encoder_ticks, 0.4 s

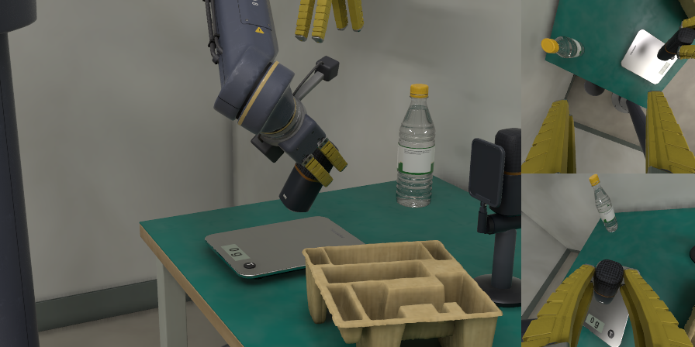R joints 89 -17 123 89 72 131 12, 646 -220 918, 25 77 -58, 73 -55 -41, 44. L joints 87 13 -82 80 127 -120 84, 646 6 1061, 0 0 -100, -39 -92 0, 110. Camera 748 -1362 1270, -15 94 -31, 99 16 -1
3056,1858,3445,3062,2870,3536,2190,44,3043,2195,1117,2954,3491,686,3003,110

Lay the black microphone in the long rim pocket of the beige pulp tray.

3028,1921,3286,2799,2724,3544,2509,31,3043,2196,1117,2955,3492,686,3003,110
